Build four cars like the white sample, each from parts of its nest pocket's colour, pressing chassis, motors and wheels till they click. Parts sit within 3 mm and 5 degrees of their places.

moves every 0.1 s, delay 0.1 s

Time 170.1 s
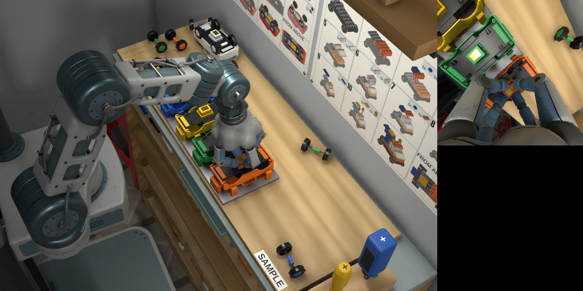C551 R514757449515599506556497417014t500484656i521500656m500517655r480500655e449662411

R501497500
hold
hold
hold
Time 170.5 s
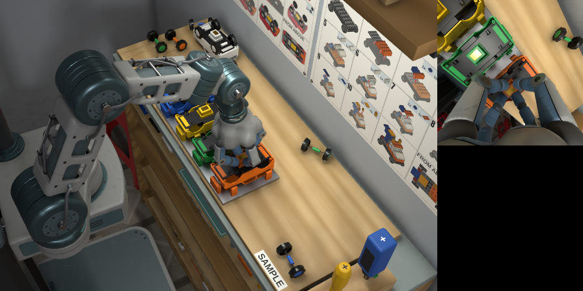C551 R514756449515599506556497417014t500484656i521500656m500517655r480500656e449661410

R500505500t500516492i476500487m500478487r524500487
R500508500t500511495i484500492m500485492r516500492
R500506500t500504499i494500498m500495498r506500498
R500501500t500499500i501500500m500501500r499500500
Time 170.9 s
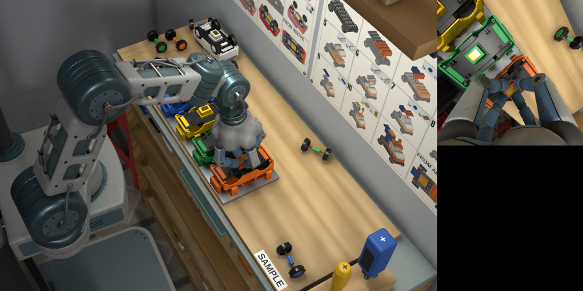C551 R514757449515599506556497417015t500484656i521500656m500517656r479500656e449662411

R499498500t500497500i503500500m500503500r497500500
R500493500t500501499i499500499m500499499r501500499
R500483499500499500500t500499499i501500499m500500499r499500499
R501476497499496500500t500490500i508500500m500508500r491500500
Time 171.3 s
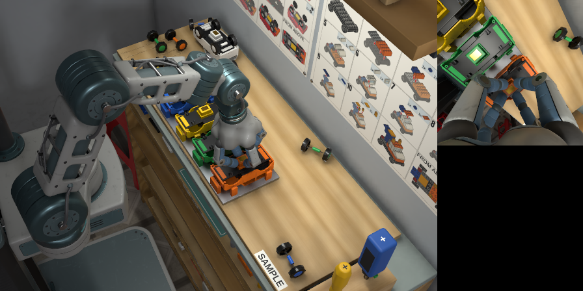C551 R514755449515599506556497417018t500482656i523500656m500519656r478500656e449661410

R504480491498490500500t500478501i519500501m500520501r480500501
R508488485497484501500t500480501i516500501m500519502r484500502e500501494
R511495477496476501500m500514501e503504494
R513498470495469501500
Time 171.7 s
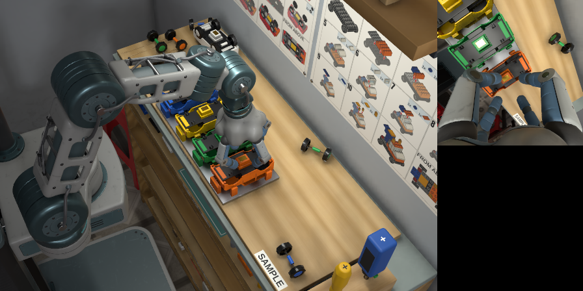C551 R516748445513599506570495429055t500462657i538500657m500536657r462500657e447660408

R515499466495465500500r498500500
R516501466495463501500t500499500
R516500465495462501500i501500500m500501500r499500500
R516500465495462501500
